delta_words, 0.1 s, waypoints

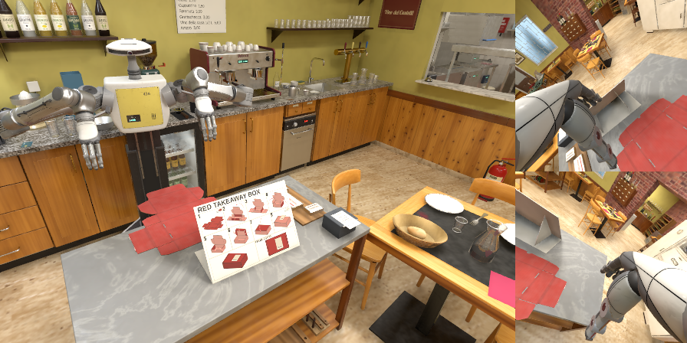R -612 540 1039, 0 100 0, 42 0 -91, 104, tips 9 -10 133, 25 112 135, 7 113 135, -11 113 131. L -216 472 1177, 0 100 0, -42 0 91, 104, tips 9 10 133, 25 -112 135, 7 -113 135, -11 -113 131. Base. Camera 1723, 1 49 87, 100 -3 0

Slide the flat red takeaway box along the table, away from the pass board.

R near 1 L near 1 tipaway 0 B531373583
